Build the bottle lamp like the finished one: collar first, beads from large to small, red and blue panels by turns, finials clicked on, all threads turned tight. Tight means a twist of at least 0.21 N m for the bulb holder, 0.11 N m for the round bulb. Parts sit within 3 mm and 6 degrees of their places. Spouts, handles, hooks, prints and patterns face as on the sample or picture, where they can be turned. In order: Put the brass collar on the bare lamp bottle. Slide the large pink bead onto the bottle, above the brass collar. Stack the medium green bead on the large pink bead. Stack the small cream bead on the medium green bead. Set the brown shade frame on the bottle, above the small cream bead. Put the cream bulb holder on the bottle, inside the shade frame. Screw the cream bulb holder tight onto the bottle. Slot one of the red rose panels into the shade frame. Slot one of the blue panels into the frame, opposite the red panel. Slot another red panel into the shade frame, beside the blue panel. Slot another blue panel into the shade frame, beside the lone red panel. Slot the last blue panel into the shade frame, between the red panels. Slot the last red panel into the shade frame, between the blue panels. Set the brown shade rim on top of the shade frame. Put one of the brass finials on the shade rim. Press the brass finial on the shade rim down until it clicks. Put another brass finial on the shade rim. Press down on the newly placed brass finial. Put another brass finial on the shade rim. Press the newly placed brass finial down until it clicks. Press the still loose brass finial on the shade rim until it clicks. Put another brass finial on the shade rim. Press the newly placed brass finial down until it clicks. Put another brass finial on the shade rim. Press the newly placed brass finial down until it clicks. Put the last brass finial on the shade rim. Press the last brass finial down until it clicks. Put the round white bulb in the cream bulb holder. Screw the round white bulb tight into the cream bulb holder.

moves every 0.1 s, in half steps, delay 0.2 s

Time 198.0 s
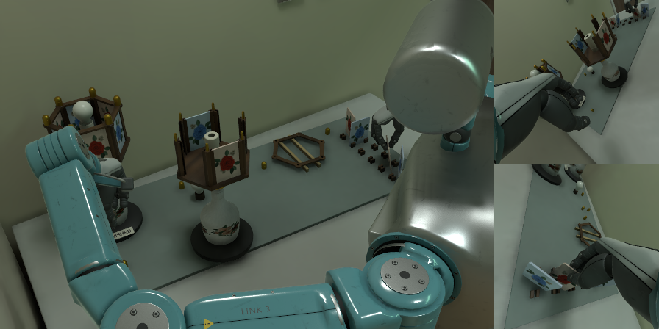C537 R585709546509600498402509519000t515539624i524552625m507553625e660658500 L436653424500600500498500400034t515478624i524429625m507429625e466629341

R496448499
R481434495e493490515
R462426487502498501500e484488526
R440424479500498503500e476478539
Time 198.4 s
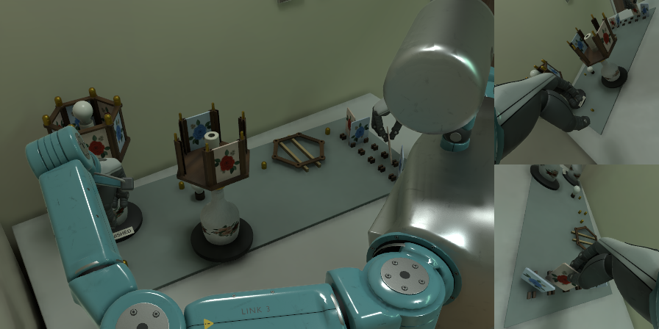C537 R584699545508600498402509519000t515539624i524552625m507553625e660656502 L436653424500600500498500400034t515478624i524429625m507429625e466629341

R423426474500496503500e467470550
R416430470500496503500
R413434468500496503500
R411438467499498504500
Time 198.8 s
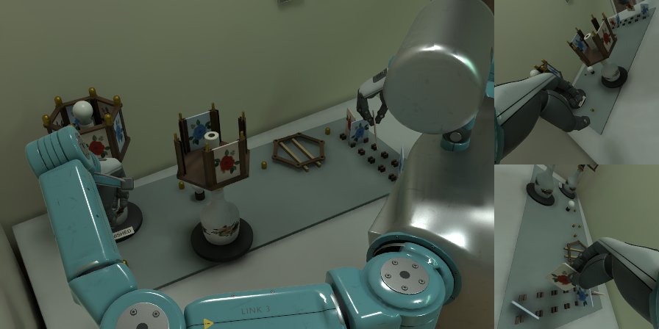C537 R566682540507600499402507516000t515539624i524552625m507553625e653650512 L436653424500600500498500400034t515478624i524429625m507429625e466629341

R411438467499496504500
R413438465502496504500
R411438464502496504500t502511496m499495497
R412438462
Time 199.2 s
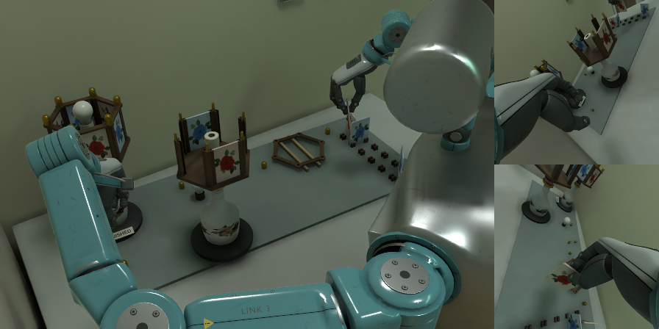C537 R550670533505600500401505514000t515539624i524552625m507553625e641637523 L436653424500600500498500400034t515478624i524429625m507429625e466629341

R412438462499498504500
R413438461499496504500e424432521
R413438461501496506500e423430512
R415438459501496506500e422430504
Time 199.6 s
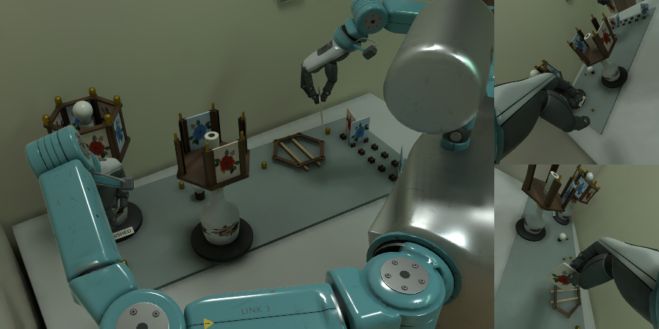C537 R531657525503600500401503512000t515539624i524552625m506553624e625622530 L436653424500600500498500400034t515478624i524429625m507429625e466629341

R416440457
R414440456500496503500
R416442455501496506500
R415442452501496506500
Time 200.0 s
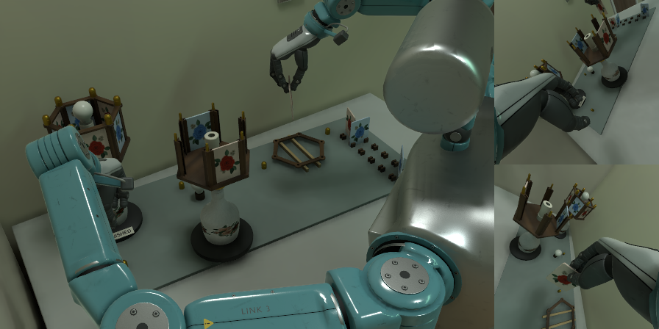C537 R513644517500600500400500509000t515539624i524552625m506553624e607608530 L436653424500600500498500400034t515478624i524429625m507429625e466629341

R417444450e417450472
R415446449500496503500e417450463
R414448448501496506500e419458460
R413452445e417468456
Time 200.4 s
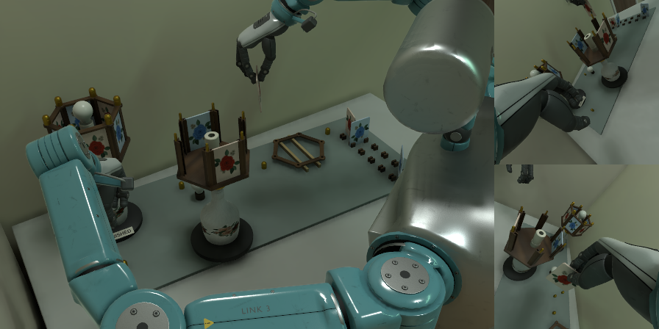C537 R495632506498600500400498506000t515539624i524552625m506553624e589598524 L436653424500600500498500400034t515478624i524429625m507429625e466629341

R414456441499498504500e417472450
R414462438501496506500e416478445
R414468438e420486440
R420482440500496503500e423494440
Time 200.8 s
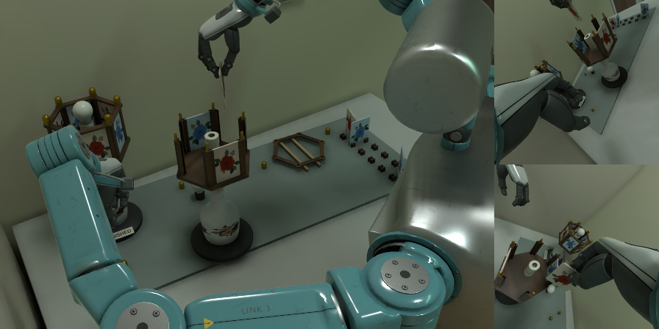C537 R476623494495600500400495504000t515539624i524552625m506553624e571591513 L436653424500600500498500400034t515478624i524429625m507429625e466629341

R429494445500498503500
R444510455500498503500
R461522468
R480524484500500503500
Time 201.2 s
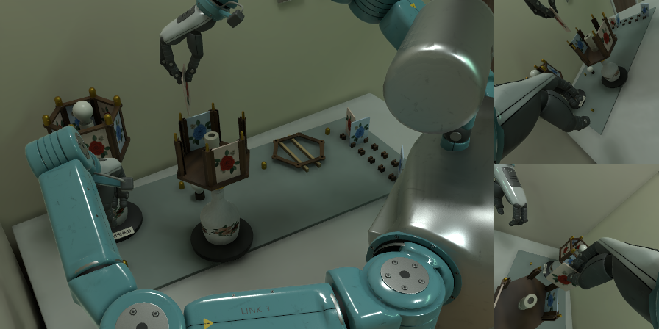C537 R461621482494600500400494502000t515539624i524552625m506553624e556591502 L436653423500600500498500400034t515478624i524429625m507429625e466629341

R494518495
R500510500
hold
hold
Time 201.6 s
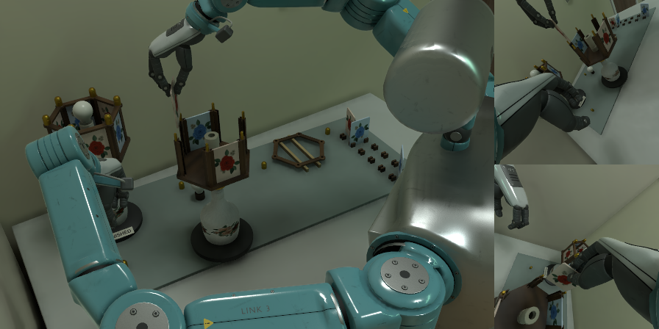C537 R459625480493600500400493502000t515539624i524552625m506553624e554593501 L436653424500600500498500400034t515478624i524429625m507429625e466629341

hold
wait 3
R500506500500502500500
R500510500499504502500
R499516502497506503500
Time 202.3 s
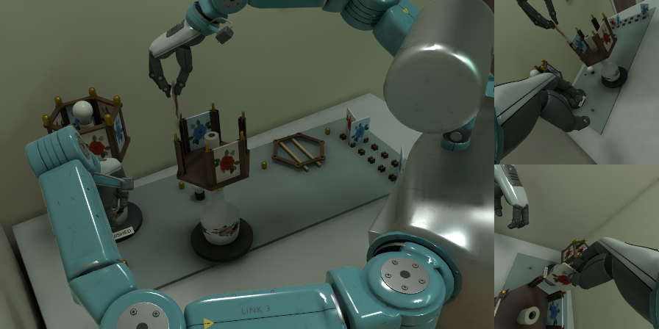C537 R459626480493600500400493503000t515539624i524552625m506553624e554593501 L436653424500600500498500400034t515478624i524429625m507429625e466629341

R499520502496508502500
R500522500497506500500
R500518500
R500514500
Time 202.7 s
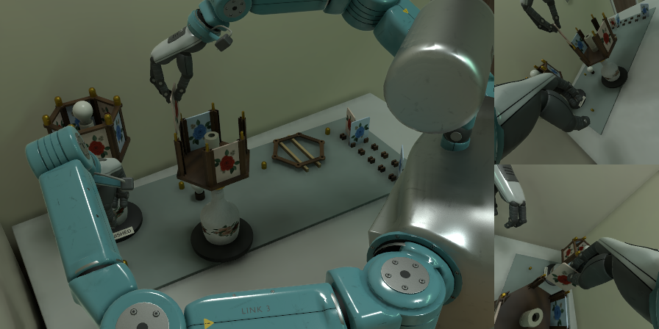C537 R458630480492600499401492507000t515539624i524552625m506553624e555594503 L436653424500600500498500400034t515478624i524429625m507429625e466629341

R500510500
R500506500e503494497
Re503494497
hold
